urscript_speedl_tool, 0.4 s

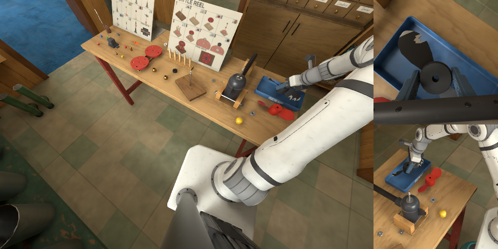R 545 541 489, -6 91 41, 99 0 14, 55. Camera 602, 0 90 43, 100 0 0

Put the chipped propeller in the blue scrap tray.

speedl(in_tool([-0.029, 0.000, 0.056, 0.00, 0.00, 0.00]), a=5)
rq_move(152)
